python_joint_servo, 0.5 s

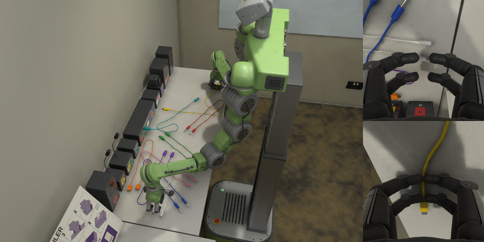R joints 60 -12 39 70 139 120 87, 272 -526 859, 0 0 -100, 99 -13 0, 0, tips 18 -7 132, 18 7 131, -18 8 130, -18 -8 130. L joints 41 0 30 78 127 139 -4, 397 471 924, 0 0 -100, -1 100 0, 14, tips 18 15 131, 18 -15 130, -18 -15 131, -18 15 131. Torso joints 822. Base. Camera 43 1211 2249, 20 -69 -70, -97 -24 -4
right.servo_j([1.044, -0.204, 0.676, 1.218, 2.432, 2.090, 1.512])
right.gripper.move(0.000)
right.move_thumb(0.018, -0.007, 0.132)
right.move_index(0.018, 0.007, 0.131)
right.move_middle(-0.018, 0.008, 0.130)
right.move_ring(-0.018, -0.008, 0.130)
left.servo_j([0.714, 0.005, 0.526, 1.362, 2.213, 2.431, -0.070])
left.gripper.move(0.014)
left.move_thumb(0.018, 0.015, 0.131)
left.move_index(0.018, -0.015, 0.130)
left.move_middle(-0.018, -0.015, 0.131)
left.move_ring(-0.018, 0.015, 0.131)
torso.move(0.822)
base.move(0.000, 0.000, 0.000)

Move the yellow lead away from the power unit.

right.servo_j([1.047, -0.193, 0.645, 1.210, 2.459, 2.043, 1.535])
right.move_thumb(0.018, -0.002, 0.128)
right.move_index(0.018, 0.000, 0.127)
right.move_middle(-0.018, 0.003, 0.127)
right.move_ring(-0.018, -0.003, 0.127)
left.servo_j([0.714, 0.003, 0.527, 1.364, 2.212, 2.433, -0.071])
left.gripper.move(0.015)
left.move_thumb(0.018, 0.016, 0.131)
left.move_ring(-0.018, 0.016, 0.130)
